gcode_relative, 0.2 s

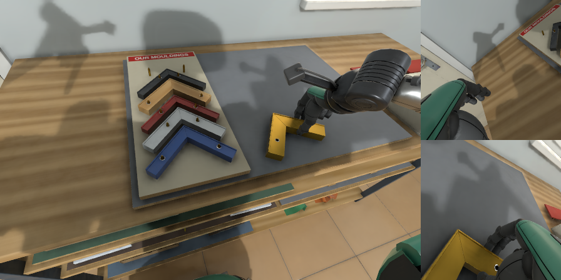R 439 -360 834, -1 0 -100, 84 -54 -1, 31, tips 16 24 124, 24 70 125, 6 70 125, -10 40 59, -21 40 54. L 425 233 1020, 0 0 -100, -100 0 0, 96, tips 15 12 123, 21 -106 124, 4 -106 125, -12 -107 122, -28 -104 102. Base. Head -17 37. Camera 194 -26 1171, 58 -23 -78, -28 -96 8

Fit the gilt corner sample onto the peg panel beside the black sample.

T1 G91 G1 X0.1 Y-0.1 Z8.0 A0.0 B0.0 C0.0 S15.7
T1 M100 (ring) 0.0 0.5 -1.4
T1 M100 (little) -0.3 1.0 -1.4
